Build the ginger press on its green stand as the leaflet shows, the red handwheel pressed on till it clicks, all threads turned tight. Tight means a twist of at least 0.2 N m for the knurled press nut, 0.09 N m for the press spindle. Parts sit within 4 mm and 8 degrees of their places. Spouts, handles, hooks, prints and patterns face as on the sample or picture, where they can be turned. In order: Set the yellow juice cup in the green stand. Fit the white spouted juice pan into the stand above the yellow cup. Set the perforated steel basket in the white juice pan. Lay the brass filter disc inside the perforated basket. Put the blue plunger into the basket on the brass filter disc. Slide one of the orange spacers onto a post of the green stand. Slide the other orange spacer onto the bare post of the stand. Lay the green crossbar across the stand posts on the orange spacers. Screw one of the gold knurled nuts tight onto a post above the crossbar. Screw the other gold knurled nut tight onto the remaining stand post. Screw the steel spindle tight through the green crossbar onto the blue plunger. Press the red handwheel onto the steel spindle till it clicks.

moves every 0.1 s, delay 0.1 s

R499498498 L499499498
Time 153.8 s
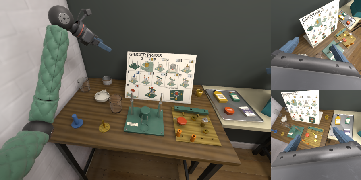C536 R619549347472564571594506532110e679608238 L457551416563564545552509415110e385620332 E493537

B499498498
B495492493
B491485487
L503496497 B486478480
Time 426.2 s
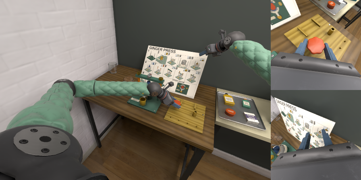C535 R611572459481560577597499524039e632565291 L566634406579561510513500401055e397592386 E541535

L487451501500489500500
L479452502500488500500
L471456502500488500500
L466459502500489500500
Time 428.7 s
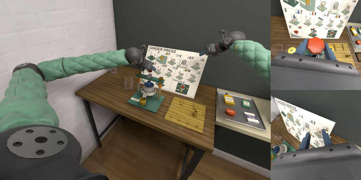C535 R611572459481560578597499524039e632565291 L522590441554561558574499433055e371567376 E541535

L500503498
L500503498
L500504498
L500504498
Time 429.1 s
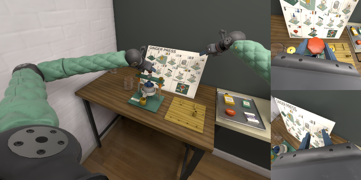C535 R611572459481560578597499524039e632565291 L522592441554561558574499433055e371568376 E541535

L500504499
L500503499
L501503498
L501504498
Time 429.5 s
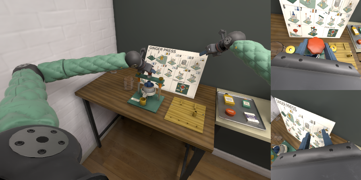C535 R611572459481560578597499524039e632565291 L522595441554561558574499433055e371568376 E541535

L500504498
L500502499
L500500499
hold
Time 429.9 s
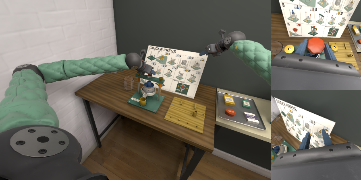C535 R611572459481560578597499524039e632565291 L522597441554561558574499433055e371569376 E541535

hold
L500502498
L500505498
L500507498
L501508499
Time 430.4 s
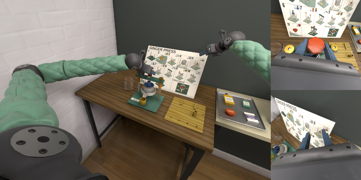C535 R611572459481560578597499524039e632566292 L522597441554560559574499433055e370569376 E541535

L501508499
hold
hold
hold
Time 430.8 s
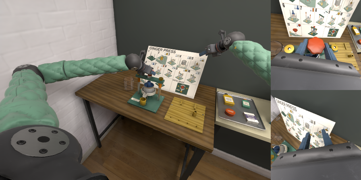C535 R611572460481560578597499524039e632566293 L522597441554560559574499433055e371569376 E541535

L501504499
L501500499
L501498499
L501497499
L501496499
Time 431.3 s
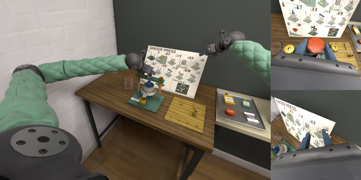C535 R611572459481560577597499524039e632565292 L522597441554560559574499433055e371569376 E541535

hold
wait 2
L500497499500500500512
L500498499
hold
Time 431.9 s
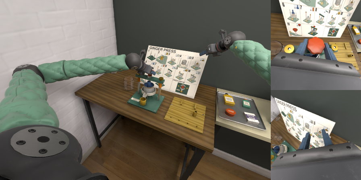C535 R611572459481560578597499524039e632565291 L522597441554560559574499433055e370569376 E541535

hold
hold
hold
L501498498
hold
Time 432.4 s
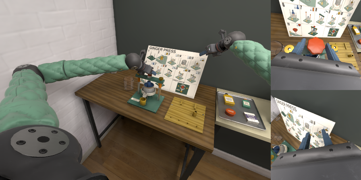C535 R611572459481560577597499524039e632565291 L522597441554561559574499433067e371569376 E541535

hold
hold
L497491496
L494483492
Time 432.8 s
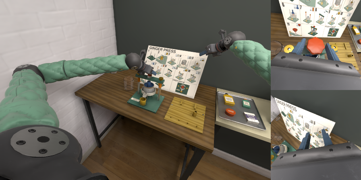C535 R611572459481560578597499524039e632565291 L522596440554561558574499433067e370568375 E541535

L490472487e494488497
L486463482e493484495
L482458478
L480459475
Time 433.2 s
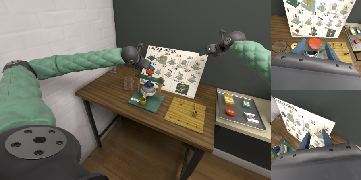C535 R611572459481560578597499524039e632565291 L516582434554561559574499433067e364561371 E541535

L481462477
L484468480
L489478486
L493485491
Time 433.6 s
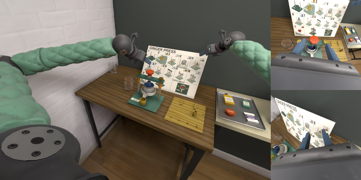C535 R611572459481560578597499524039e632566292 L509569426554560559574499433067e358554366 E541535

L496491494
L498494496
L499496497
hold
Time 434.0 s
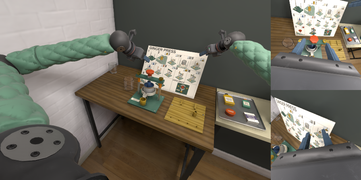C535 R611572459481560577597499524039e632566291 L508567425554561558574499433067e357553365 E541535

hold
hold
hold
hold
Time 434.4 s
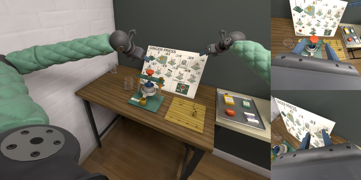C535 R612572459481560578597499524039e632566292 L508567425554561558574499433067e357553365 E541535

hold
hold
hold
hold
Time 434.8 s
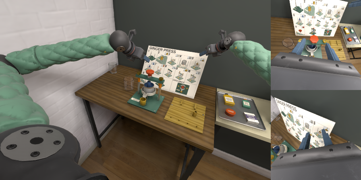C535 R611572459481560578597499524039e632566291 L508567425554561558574499433067e357553365 E541535

done
